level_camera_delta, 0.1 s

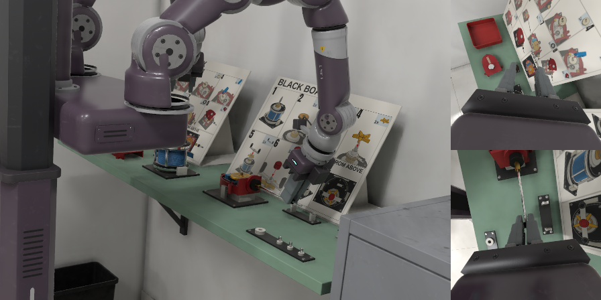R 181 450 1459, -28 88 38, 80 -1 60, 11. L -95 293 1873, -8 71 70, 99 1 11, 40. Base. Camera 511, 2 24 97, 100 -8 0

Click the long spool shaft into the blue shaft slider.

R499500502500500500490 L500500500 B500500500
